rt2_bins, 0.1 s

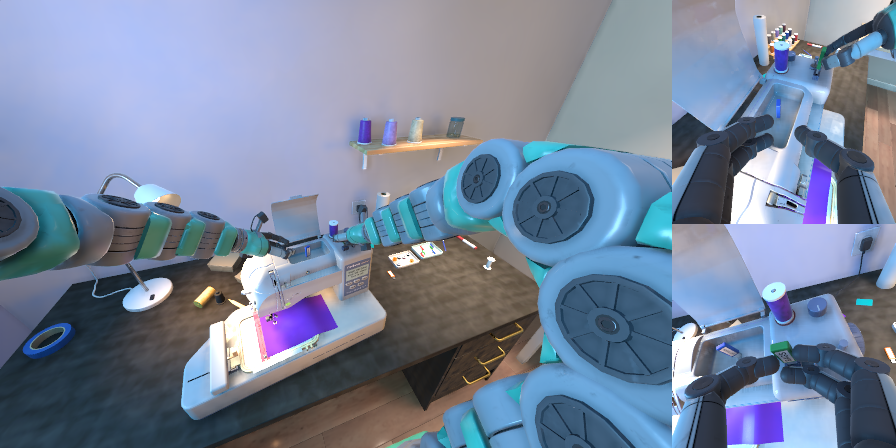R 588 -227 333, 73 21 -65, 7 -97 -24, 6, tips 0 -13 130, 12 16 130, -12 4 129. L 580 -40 349, 36 -72 -59, -90 -44 0, 22, tips 0 20 145, 12 -19 146, -12 -19 146. Camera 36 -26 763, 81 -25 -53, -29 -96 0

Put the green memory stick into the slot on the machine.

0 128 128 127 128 128 128 255 128 128 128 128 128 128 128 128 128 128 128 128 128 128 128 209 128 128 128 128 128 128 128 128 128
